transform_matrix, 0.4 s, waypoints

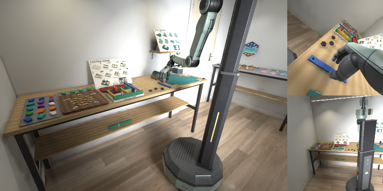R 433 -204 54, 2 3 -100, 46 89 3, 40, tips 19 26 149, 31 85 150, 8 85 150, -14 49 80. Base. Camera -40 1166 488, 43 -81 -39, -88 -47 1
matrix: -0.890 0.456 0.015 0.433 0.456 0.889 0.027 -0.204 -0.001 0.031 -1.000 0.054; gripper: 0.040; thumb: 0.019 0.026 0.149; index: 0.031 0.085 0.150; middle: 0.008 0.085 0.150; ring: -0.014 0.049 0.080
base: 0.000 0.000 0.000

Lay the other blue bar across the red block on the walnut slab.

matrix: -0.886 0.463 0.011 0.432 0.464 0.886 0.017 -0.206 -0.002 0.020 -1.000 0.053; ring: -0.014 0.049 0.079
